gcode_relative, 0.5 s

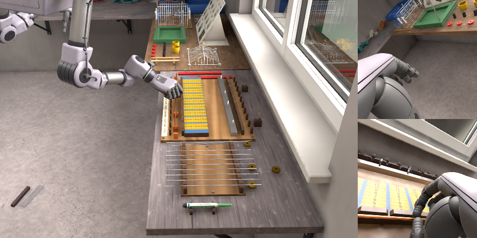R 286 -379 39, 24 -28 -93, 2 -96 29, 0, tips 15 39 108, 21 51 110, 5 44 64, -12 42 57, -28 40 52. L 487 386 190, 0 0 -100, -100 0 0, 96, tips 15 12 123, 26 -105 124, 5 -106 125, -16 -106 122, -40 -102 103. Base. Camera -819 -1019 743, 73 42 -53, 49 -87 -1

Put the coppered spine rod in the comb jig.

T1 G91 G1 X-0.8 Y-0.4 Z-12.2 A0.2 B-0.4 C1.0 S0.0
